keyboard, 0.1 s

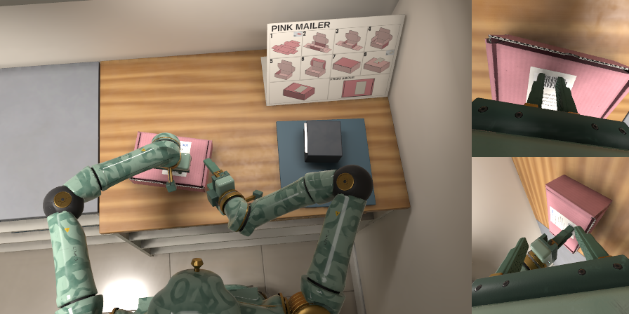R -66 1276 365, -45 54 71, 8 82 -57, 79. L -179 1372 409, 0 100 4, -99 0 12, 20. Base. Camera 2306, 1 95 31, 100 -1 0

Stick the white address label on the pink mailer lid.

L> f2 s1
